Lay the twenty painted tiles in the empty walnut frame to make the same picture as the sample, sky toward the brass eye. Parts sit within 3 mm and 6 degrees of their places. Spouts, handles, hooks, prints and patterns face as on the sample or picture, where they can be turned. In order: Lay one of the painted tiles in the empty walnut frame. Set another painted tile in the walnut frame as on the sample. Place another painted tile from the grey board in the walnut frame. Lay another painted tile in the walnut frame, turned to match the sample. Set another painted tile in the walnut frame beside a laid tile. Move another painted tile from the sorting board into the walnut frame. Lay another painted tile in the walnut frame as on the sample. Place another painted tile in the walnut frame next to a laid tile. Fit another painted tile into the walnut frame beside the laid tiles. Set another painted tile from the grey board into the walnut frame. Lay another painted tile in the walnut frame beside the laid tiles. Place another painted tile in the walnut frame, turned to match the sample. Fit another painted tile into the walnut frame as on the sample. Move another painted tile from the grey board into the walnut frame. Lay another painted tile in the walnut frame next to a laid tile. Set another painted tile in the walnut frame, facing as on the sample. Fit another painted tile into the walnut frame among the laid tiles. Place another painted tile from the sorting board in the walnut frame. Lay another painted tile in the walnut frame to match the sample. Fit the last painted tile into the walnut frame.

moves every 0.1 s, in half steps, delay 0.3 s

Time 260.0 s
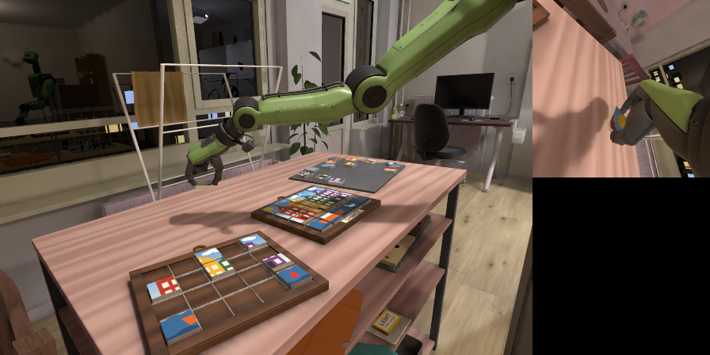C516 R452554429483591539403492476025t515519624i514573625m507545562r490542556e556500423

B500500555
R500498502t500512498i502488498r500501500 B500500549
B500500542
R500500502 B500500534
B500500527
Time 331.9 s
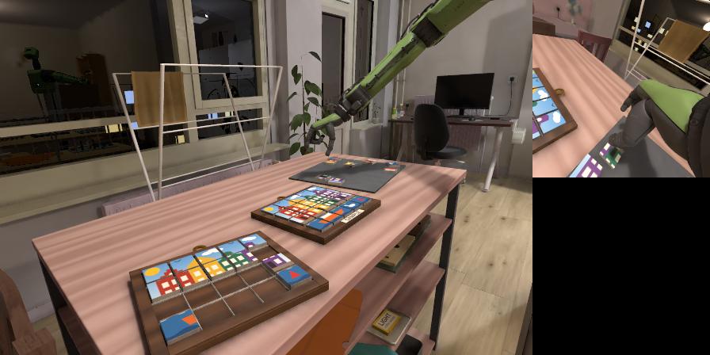C516 R545551508481597484406486530034t515513625i515580625m506543574r490540566e630459501

hold
hold
hold
hold
R496500498502504502500
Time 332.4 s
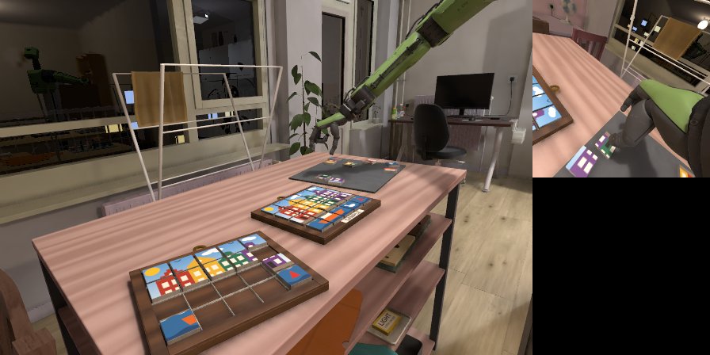C516 R547551509480597484406486532034t515513625i515580625m506543574r490540566e632459501

R492502497504512502500
R490506495506522504500
R489508493508530503500
R493508492508534501500
R497508492508538501500
R501508492508538499500
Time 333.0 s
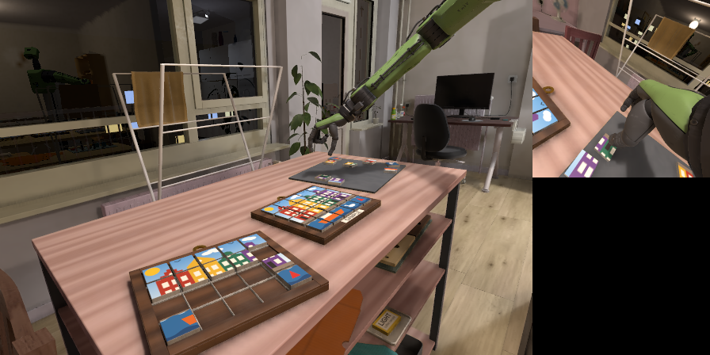C516 R545552509477597490411483541034t515513625i515580625m506543574r490540566e634463500

R503508492508538497500
R507508491508538495500
R510508493506538494500
R512506493504538494500
R512506495501538492500
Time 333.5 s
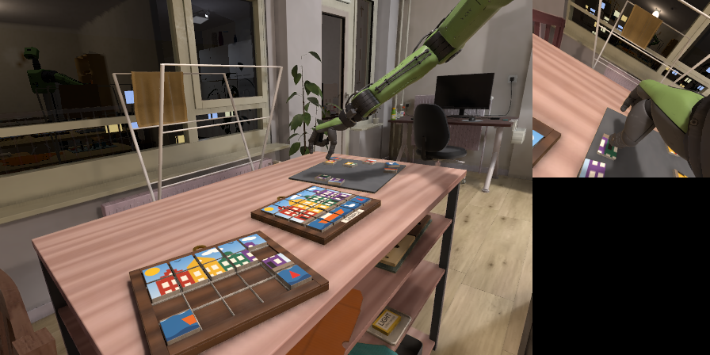C516 R545554508477597505429480568034t515513625i515580625m506543574r490540566e637476494

R512508495501538492500
R510510495499538490500
R510508495499538488500
R508508497497538488500
R508508497497538488500
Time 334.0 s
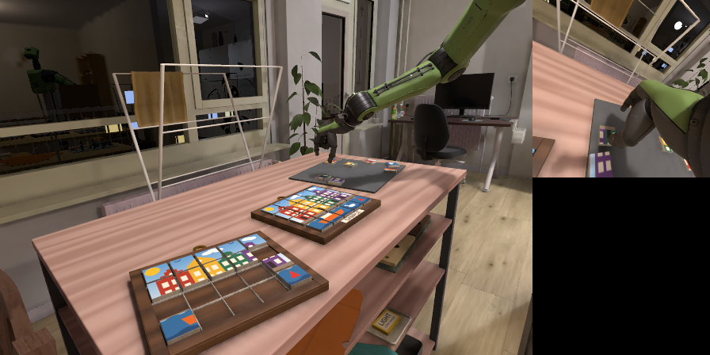C516 R548556506487598513456482588034t515513625i515580625m506543574r490540566e635489486

R508508497495536486500
R508508497495536486500
R506508498495536486500
R506508498495536486500
R508508495495536486500
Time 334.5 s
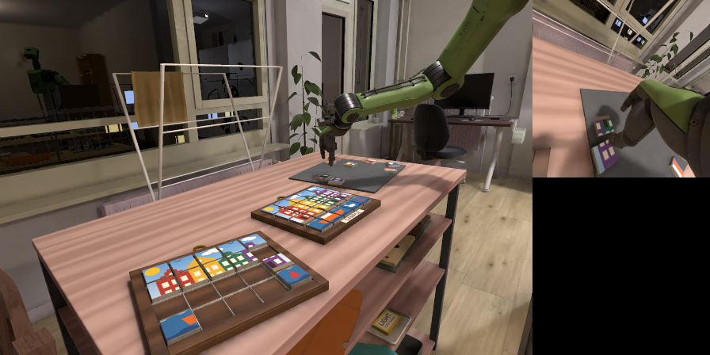C516 R551559505503599512486488598034t515513625i515580625m506543574r490540566e625499477

R510508493493536486500
R510508493493536486500
R509510489493536484500
R511508487493534484500
R511508483493534484500
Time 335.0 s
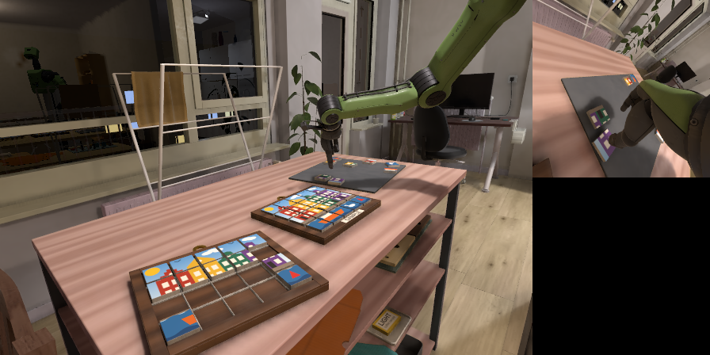C516 R553561504518598503519494598034t515513625i515580625m506543574r490540566e612502469

R511508481495530486500
R509506481495522490500
R507504487497514492500
R504500494
R502500498500502498500
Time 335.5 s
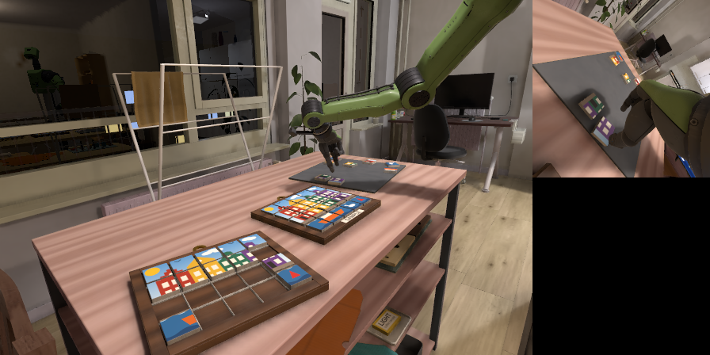C516 R556564499530595490546495589034t515513625i515580625m506543574r490540566e600502464

hold
hold
hold
hold
R498504500500500500500
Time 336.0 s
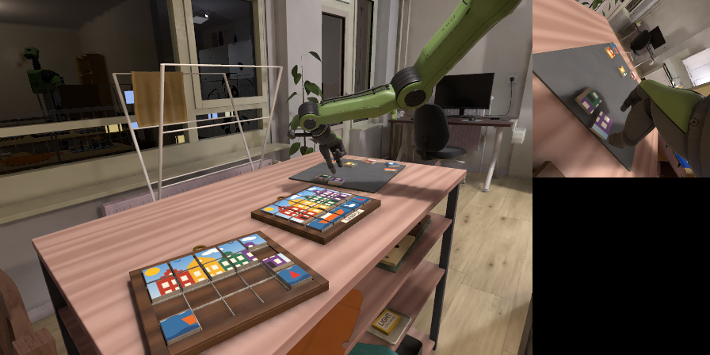C516 R557564498532594487550495586034t515513625i515580625m506543574r490540566e599502463

R498510500498502500500
R498522500496502500500
R498532500496502502500
R500538500496500502500
R500536500496500504500
R500528500
R500516500
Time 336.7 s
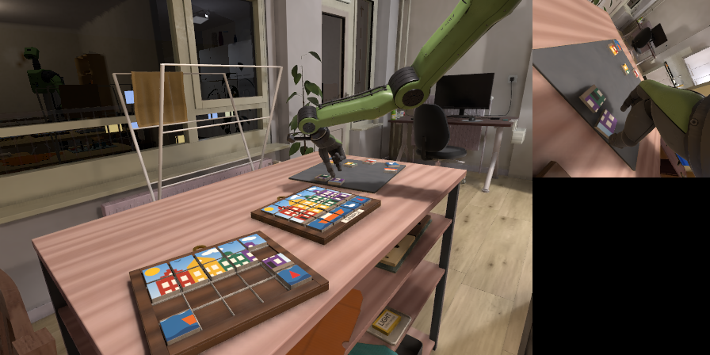C516 R557569498531594485551497586034t515513625i515580625m506543574r490540566e596501461

R500508500
hold
hold
Rt500504500i500496500
Rt500512500i500489500
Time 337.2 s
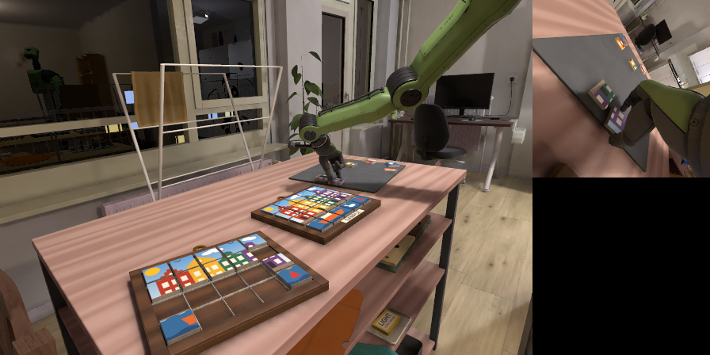C516 R557575498529594483551500586034t515513625i515580625m506543574r490540566e595501460

R500500500500500500500t500504500i501496500
Rt500508499i501492499m501500498r500500498
Rt501511498i502488498m501500497r500500497
Ri501489498m500500497r500500497
Rt501512498i501487498m500500497r500500497
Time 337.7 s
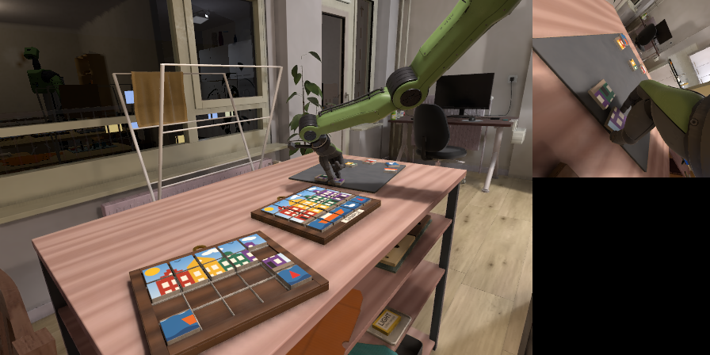C516 R557575498529594483551500586026t515518625i515575626m506543573r490540565e595501460

Rm500500497r500500497
Rm500500497r500500497
Rm500500497r500501497
hold
R500494500m500500497r500501498
R500484500502500498500
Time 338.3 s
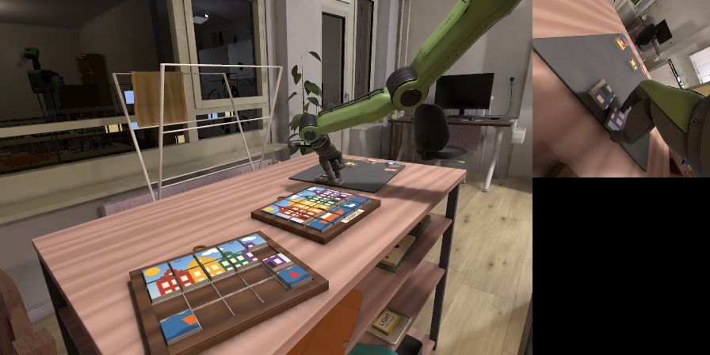C516 R556575498529594483551500586024t515519625i515574626m506543568r490541559e595501460

R500472500502498498500m500501498r500501498
R498460500502496496500
R496458506502490498500
R493468513500480502500m500501499r500501500
R491482515498470504500
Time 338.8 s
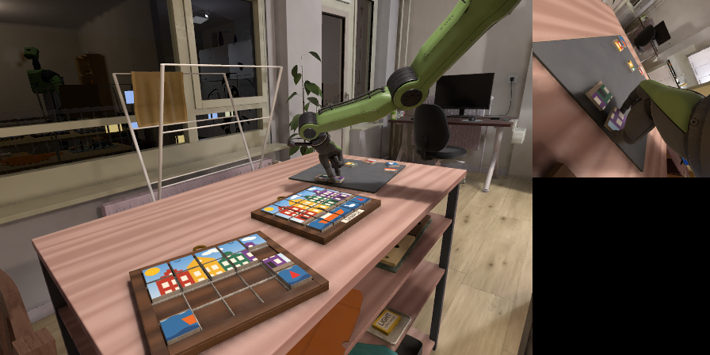C516 R556571498530594484550498586025t515519625i515574626m506544564r490542556e596501462

R489488515496464504500
R487490513496462504500
R487492509498462504500
R486492503498462504500
R486492501498460504500
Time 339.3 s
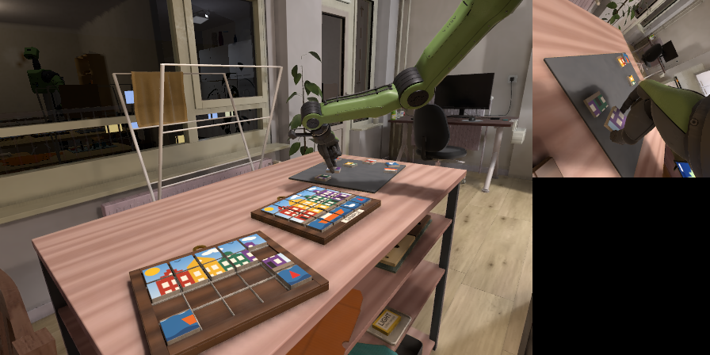C516 R554564502532594491529500596025t515519625i515574626m506545563r490543556e604502466

R484494501498460504500
R484496499500462504500
R486496495500462504500
R485496493500462502500
R485496493500462502500
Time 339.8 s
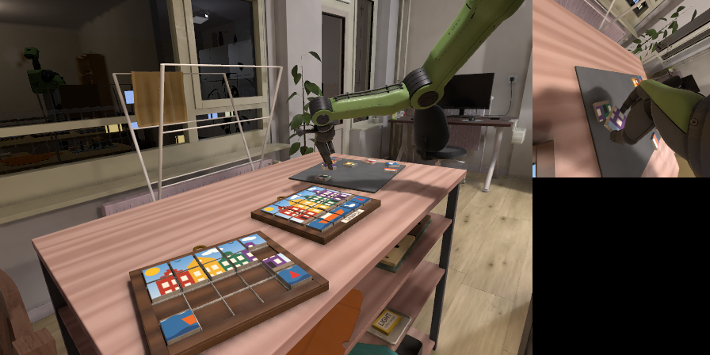C516 R550562503530595501493501600025t515519625i515574626m506545563r490543556e612502470

R485496491502462504500
R487498489502460504500
R489500489502460502500
R489502487502462502500
R489502487502462504500
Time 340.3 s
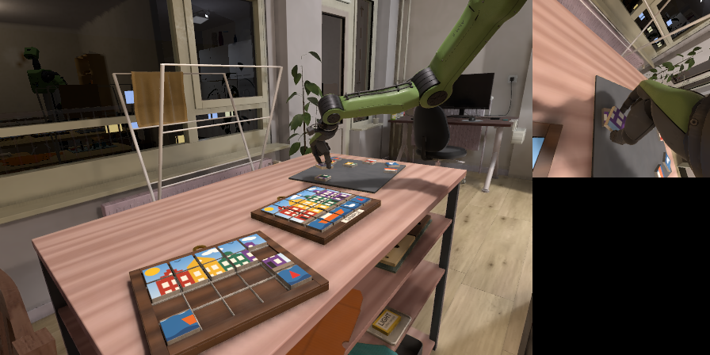C516 R546561502524596513455499589025t515519625i515574626m506545563r490543556e619502473

R489502485504462504500
R491504485504462502500
R493504482504462502500
R495504480504462504500
R497506480504462504500
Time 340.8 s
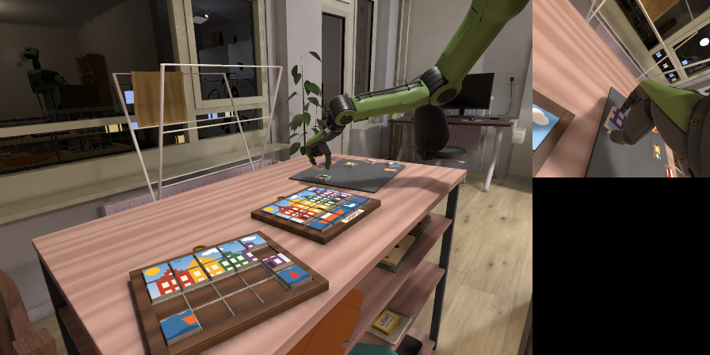C516 R543562499517596522429496570025t515519625i515574626m506545563r490543556e626500475

R499506480506460502500
R501506480506462502500
R502506478504464504500
R505506480504470504500
R503504486502480502500
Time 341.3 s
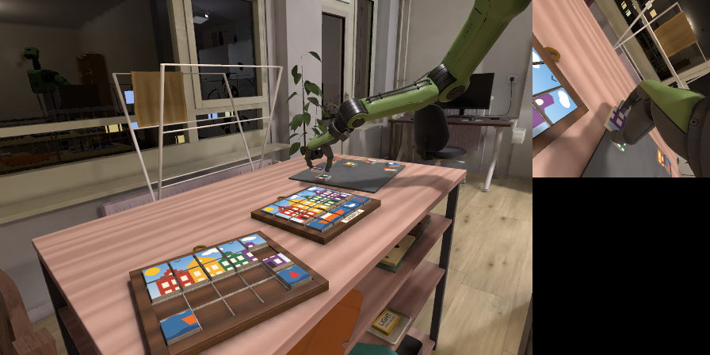C516 R542563495506595531409492541025t515519625i515574626m506545563r490543556e633498478

R501502492502488500500
R502502496
hold
hold
hold
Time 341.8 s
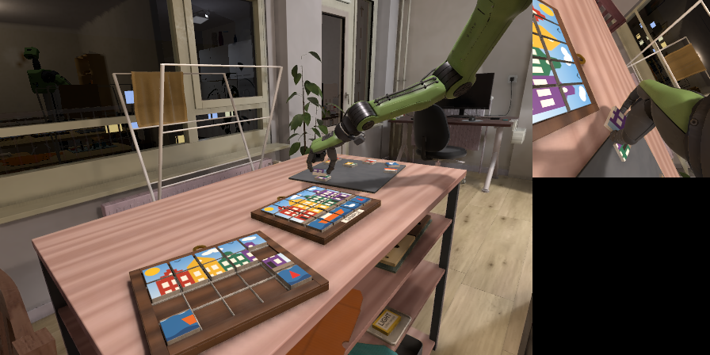C516 R542564491497594534403490521025t515519625i515574626m506545563r490543556e636497479

hold
hold
R502500500
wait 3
B500500502
B500500510
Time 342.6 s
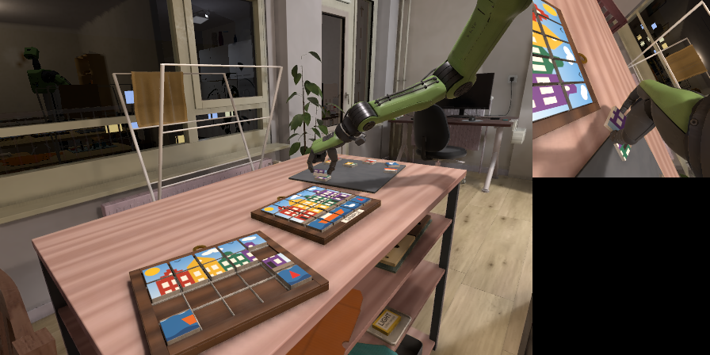C516 R542564491498594534403490521025t515519625i515574626m506545563r490543556e637497479

B500500523
R498500498 B500500536
R498500496 B500500546
R498498496 B500500555
B500500563
R500498498 B500500570
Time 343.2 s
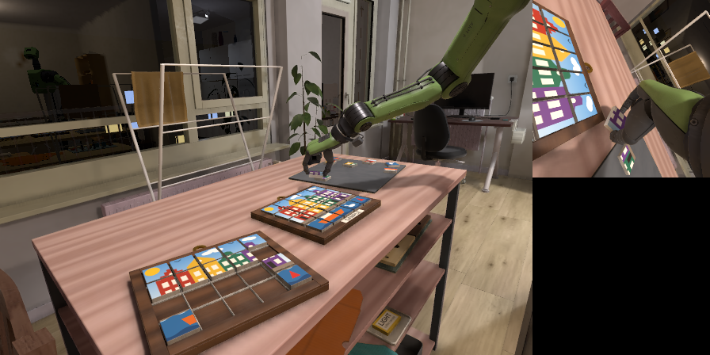C516 R534564482495594534401490514025t515519625i515574626m506545563r490543556e627497477

R500500498 B500500575
B500500579
R500500498 B500500580
B500500580
B500500577
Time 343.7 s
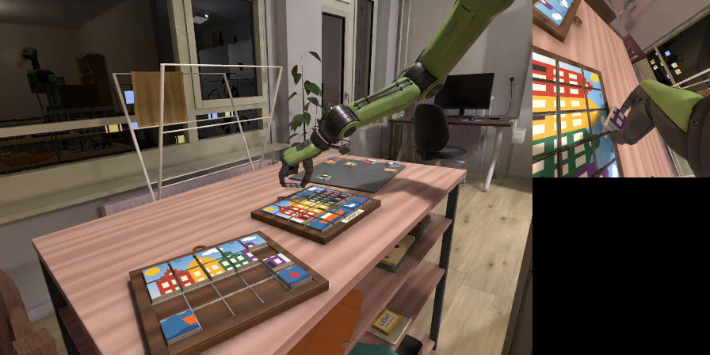C516 R510564445486594531402490486025t515519625i515574626m506545563r490543556e603497467

B500500573
B500500566
B500500559
B500500550
B500500539
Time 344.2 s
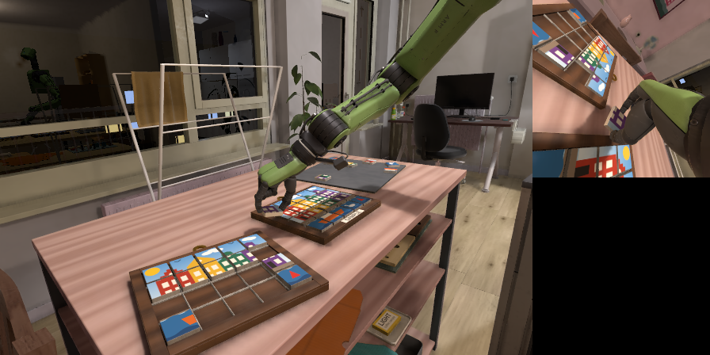C516 R498564407479594527408490462025t515519625i515574626m506545563r490543556e581497449

R500498502 B500500528
R500498504 B500500516
R500500504498500500500
hold
hold
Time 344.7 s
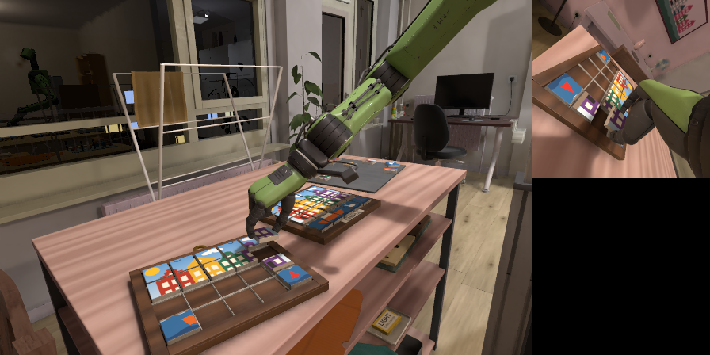C516 R495564383475594523415490448025t515519625i515574626m506545563r490543556e572497439

hold
hold
R500502498
R502504498
R502512498502498500500
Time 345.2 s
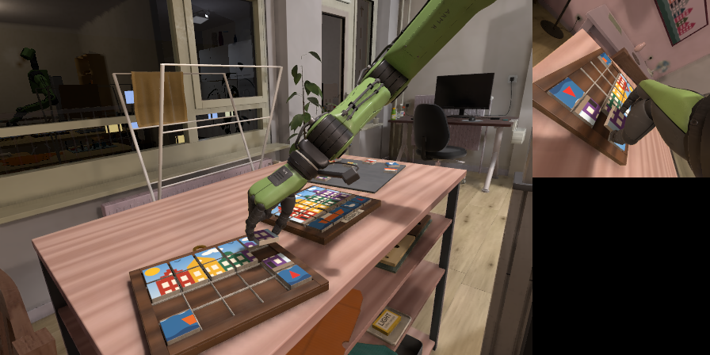C516 R495564383475594522415489448025t515519625i515574626m506545563r490543556e572497439

R502518498502498498500
R502522498
R500524498500498498500
R500518498
R500510500
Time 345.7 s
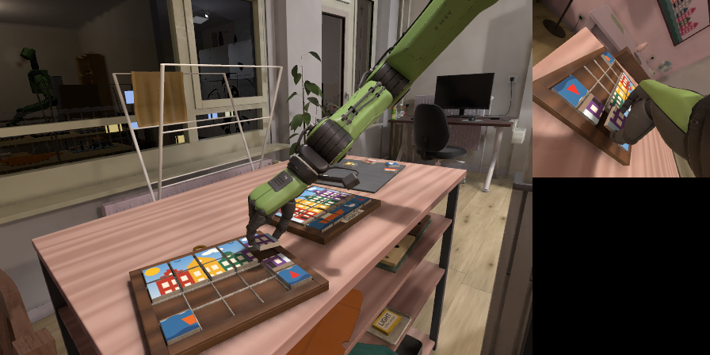C516 R496568382476594523416491447025t515519625i515574626m506545563r490543556e573499437

R500504500
hold
hold
hold
hold
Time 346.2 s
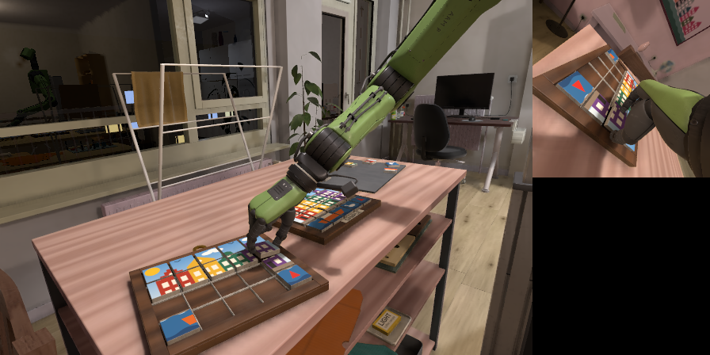C516 R496571382476594523416491446025t515519625i515574626m506545563r490543556e574501436

Rt502509498i501491498
Rt500503500i500497500
Rt500499500i500501500
Rt499498500i500502500
Rt499497500i500503500
Rt500496500i500504500
Rt500496500i500505500m500499505r500498504
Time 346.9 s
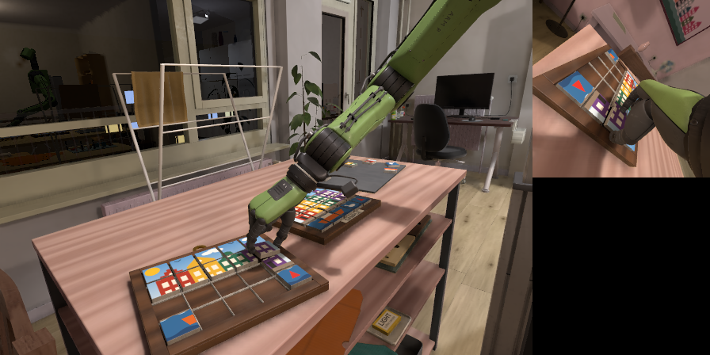C516 R496571382476594523416491446028t516517625i515576626m506545563r490543556e574501436

Ri500503500m500500506r500499505
Rt500499500m500500506r500499505
Rm500500506r500499505
Rm500499505r500499504
Rr500499503
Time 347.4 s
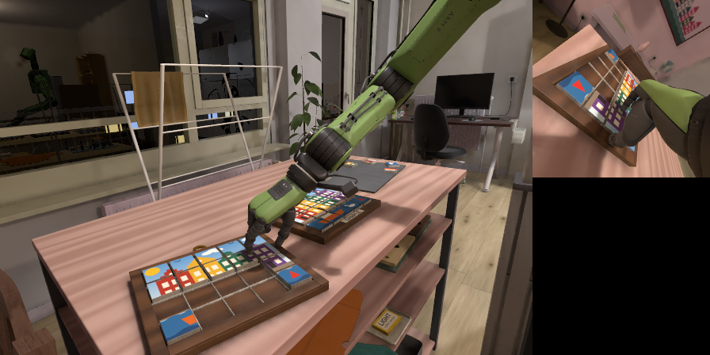C516 R496571382476594523416491446035t515513625i515581626m506545570r490542562e574501436

Rr500499502
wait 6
R500492498
R500484500
R500474502500502502500
R498468504502506502500
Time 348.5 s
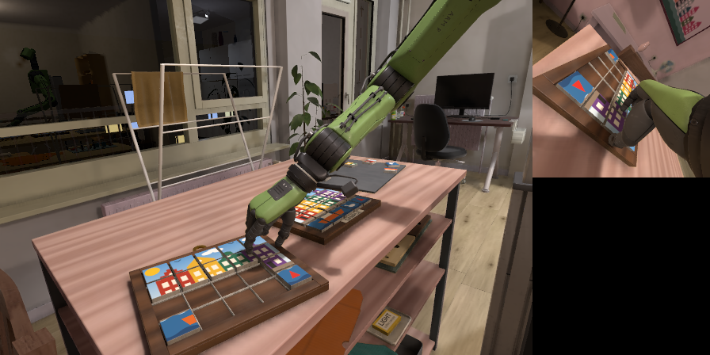C516 R496571382476594523416491447034t515513625i515581626m506544574r490540566e574500436

R495472510502516500500
R493482519504524498500
R492488525504530496500
R490490529504536496500
R492492533506538496500
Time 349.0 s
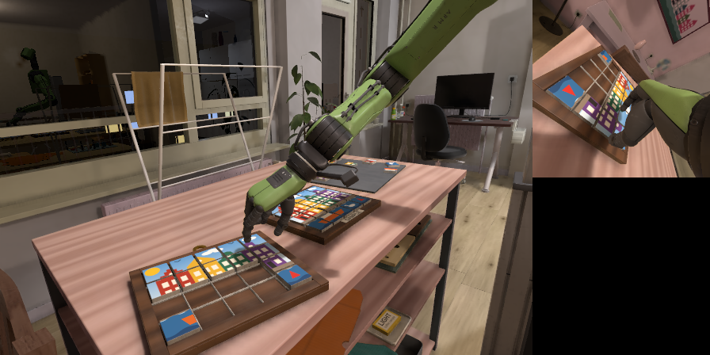C516 R495564385478594527411492455034t515513625i515581626m506544574r490540566e571497438

R496492532506538496500
R500494532506538496500
R503494534506538496500
R503494534506536496500
R505496536506536498500
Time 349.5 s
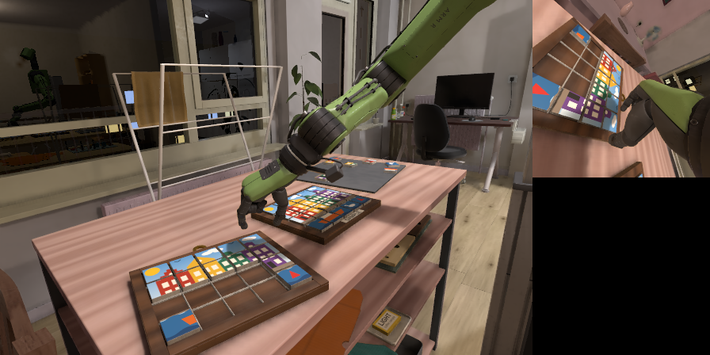C516 R494562392492594534401497484034t515513625i515581626m506544574r490540566e568498434

R507498536506536498500
R508500533506538498500
R510500533508538497500
R512500533508538497500
R514502533508536497500
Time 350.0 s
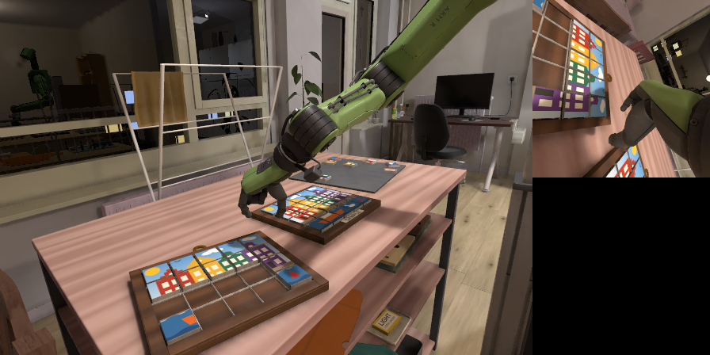C516 R496562402509592539402500521034t515513625i515581626m506544574r490540566e566499431

R514502531508536497500
R516502531508538499500
R518504529508538499500
R520506527508536499500
R522506524510536499500
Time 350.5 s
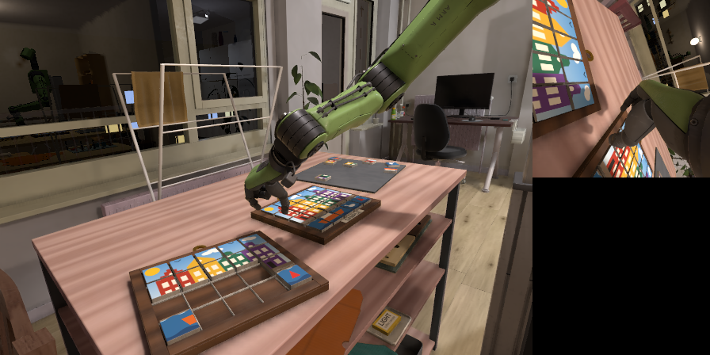C516 R500562410523589539413500550034t515513625i515581626m506544574r490540566e564500426

R522506522510534499500
R521506518508532499500
R517504513506524500500
R513502507504516498500
hold
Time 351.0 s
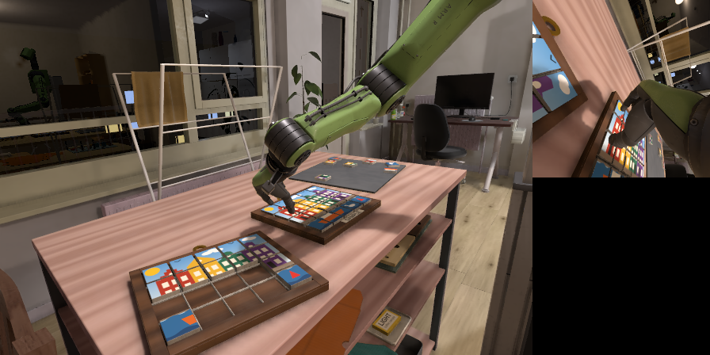C516 R506564416536586536435495575034t515513625i515581626m506544574r490540566e563502421

hold
R502500500500500500500
hold
hold
B500500495
B500500487
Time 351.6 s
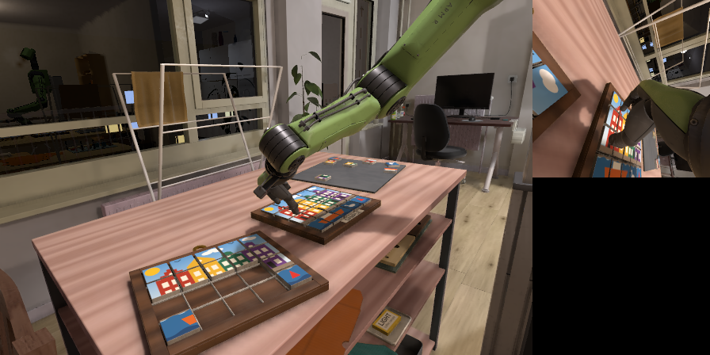C516 R508564418540585535443494582034t515513625i515581626m506544574r490540566e562502419

B500500476
R500500504 B500500467
B500500458
B500500450
B500500442
B500500435
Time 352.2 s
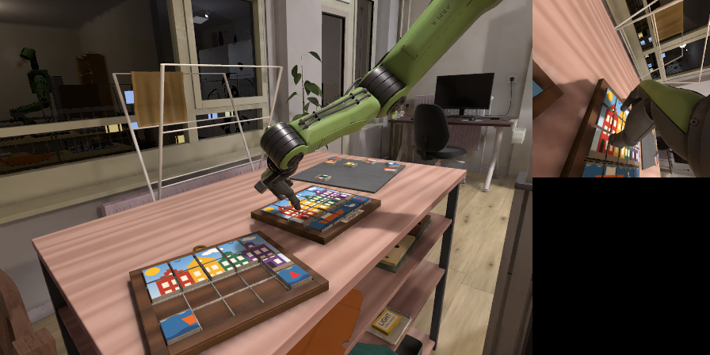C516 R511564429543585532449493586034t515513625i515581626m506544574r490540566e567502428

B500500429
R502500502 B500500425
B500500421
B500500418
B500500416
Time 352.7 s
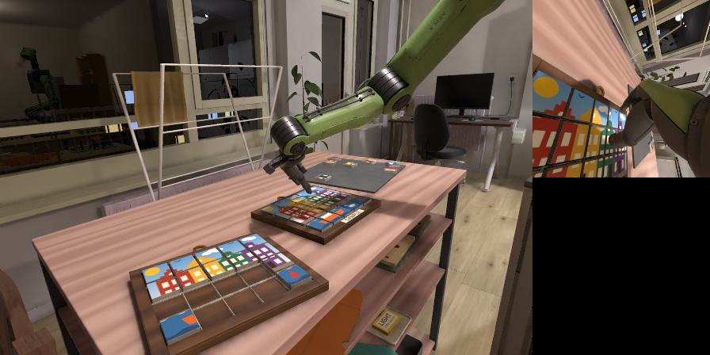C516 R527564460549585521470493595034t515513625i515581626m506544574r490540566e581502447

R500498500500500500500 B500500416
B500500417
B500500420
B500500423
B500500427
